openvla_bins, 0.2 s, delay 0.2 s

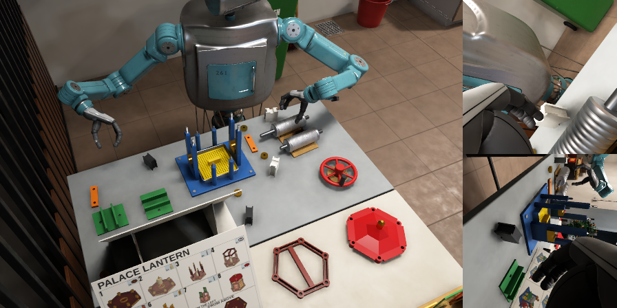R -449 -36 1476, 12 99 0, 99 -12 11, 42, tips 15 19 124, 21 75 125, 4 75 126. L 238 -163 1632, -30 73 61, 49 67 -56, 73, tips 15 -3 124, 21 -90 126, 4 -91 125. Base. Camera 1246, 0 -65 -76

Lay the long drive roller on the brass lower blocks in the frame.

128 128 128 128 128 128 110 128 128 128 128 128 128 128 128 128 128 128 128 128 128 129 194 128 128 128 128 128 128 128 128 128 128 128 128
